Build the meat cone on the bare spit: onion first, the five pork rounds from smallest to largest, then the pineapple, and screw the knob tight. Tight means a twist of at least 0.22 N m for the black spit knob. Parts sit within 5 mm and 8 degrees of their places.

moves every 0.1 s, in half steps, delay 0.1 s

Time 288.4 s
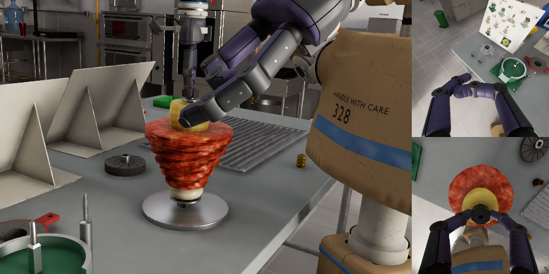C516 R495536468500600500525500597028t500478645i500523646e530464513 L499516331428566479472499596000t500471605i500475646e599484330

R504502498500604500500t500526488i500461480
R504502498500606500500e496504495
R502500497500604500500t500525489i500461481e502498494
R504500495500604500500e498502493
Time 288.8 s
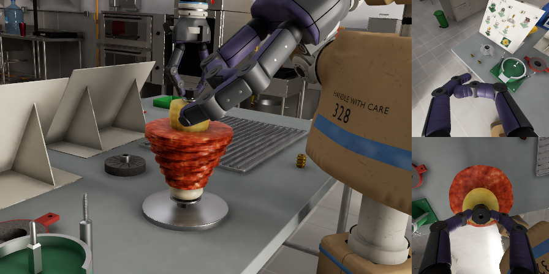C516 R495536468500600500586500551028t500479644i500523646e530464513 L499516331428566479472500596000t500472605i500475646e599484331

R504502495500602500500i500460480e496504495
R502502494500604500500
R500500493499602502500e496504495
R500500493499602502500e504498495
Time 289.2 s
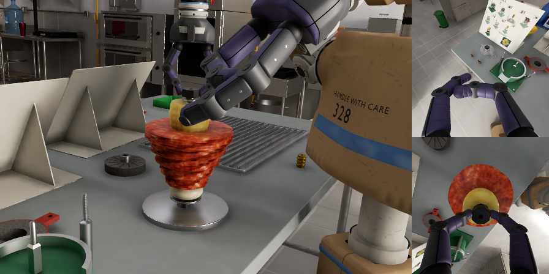C516 R496536468501600500599499485028t500478644i500523646e529464513 L499516331428566479472500596000t500471605i500475646e598484331

R499502494502604501500
R498502493500604500500e496502492
R498502493499604502500e499498494
R496502495500602503500e498500496
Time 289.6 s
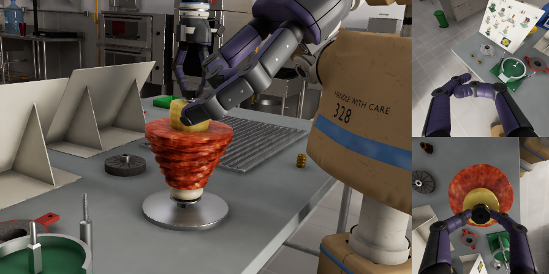C516 R496536468501600500560500420028t500478645i500523646e530464513 L499516331428566479472499596000t500472605i500475646e598484331

R495502496500602500500e496502495
R495502496499604502500e498502496
R494502498500604503500
R494502501499604502500t500527488i500463481e497504498
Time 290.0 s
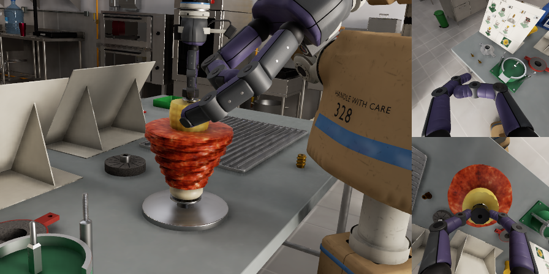C516 R496536467501600500488500401028t500477645i500521646e530464513 L499516331428566479472499596000t500471605i500475646e598484331

R494502501499602502500
R495502504500604500500i500465482e497502498
R495502504500604500500
R498502503500598503500e496502499
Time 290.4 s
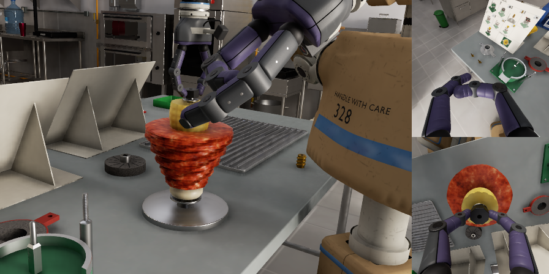C516 R496536467501600500422501438028t500476645i500521646e529464512 L499516331428566479472499596000t500471605i500475646e598484331

R499502504499562502500
R499502504
R499502504500504500500
hold
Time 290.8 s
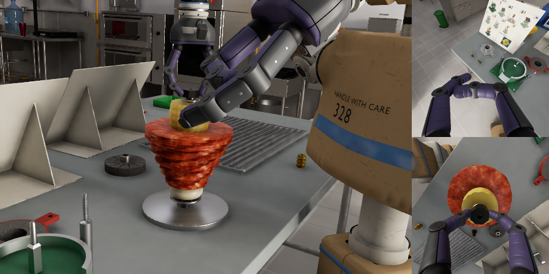C516 R496536467501600500402500479028t500476645i500521646e529465513 L499516331428566479472499596000t500471605i500475646e598484331

Rt500522492i500472488
Rt500508498i500490497
R499502504500496500500t500499500i500501500
Rt500497500i500503500
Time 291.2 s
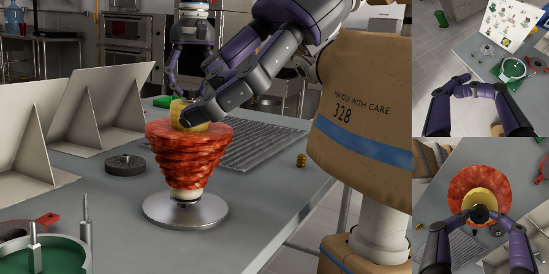C516 R496536467501600500402501478031t500474645i500522646e529465513 L499516331428566479472499596000t500471605i500475646e599484331

R499502504500488500500t500496500i500505500
R502500504499452502500t500495500i500508500
R503498502499416502500t500495501i500506501e516488495
R503496502500398500500t500497501
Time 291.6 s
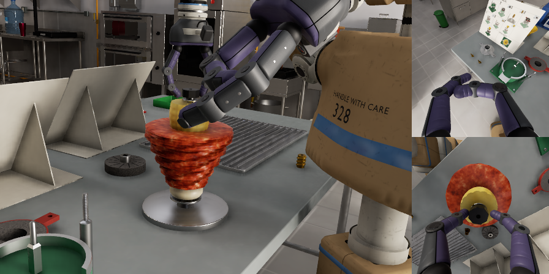C516 R495537467500600500411500455042t500469645i500528646e529464513 L499516331428566479472499596000t500472605i500475646e599484331

R503496502500396500500t500501500e508496493
R503498502500398500500t500502500i500501500e497502498
R500500503500396500500e494504498
R500498503498396499500
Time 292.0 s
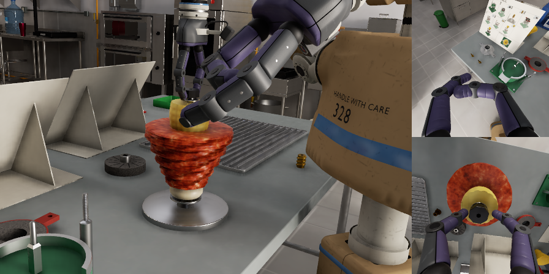C516 R495536467500600500469500405045t500469646i500530647e532462513 L499516331428566479472499596000t500471605i500475646e599484330

R502498504498394499500e498504496
R503498502500394500500e495506496
R503498502500396500500
R503498502500394500500e498502493
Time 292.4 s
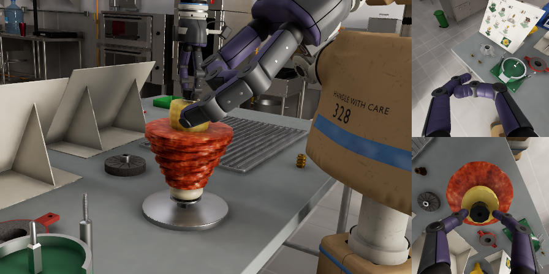C516 R495536467501600500546500411045t500469646i500531647e531463513 L499516331428566479472499596000t500472605i500475646e599484330

R502498504500396500500
R500498503500396500500e496504495
R500498503499394502500
R500500503499396502500e495504496
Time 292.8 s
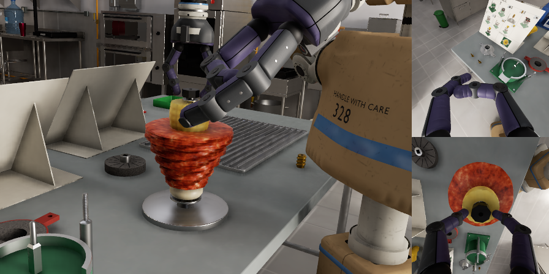C516 R495536467500600500596500471045t500469646i500531647e532462513 L499516331428566479472499596000t500471605i500475646e599484330

R503498502500396500500
R503498502500396500500e496504495
R503498502500394500500e492506497
R502498504500394500500
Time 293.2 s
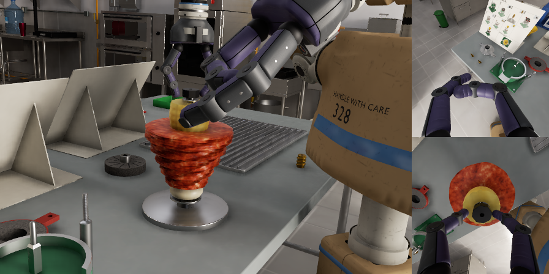C516 R495536467500600500588500547045t500469646i500531647e532462513 L499516331428566479472499596000t500471605i500475646e599484330

R502498504500394500500e499500494
R503498502500398500500e492506497
R500498503500396500500
R500498503500396500500e499502494
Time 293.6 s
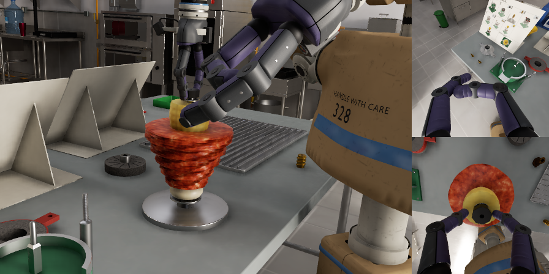C516 R495537467500600500528500596045t500469646i500531647e531462513 L499516331428566479472499596000t500472605i500475646e599484330

R503498502498394499500e494506498
R503500502498396499500e494506498
R502498504500396500500
R502498504500396500500e498502496
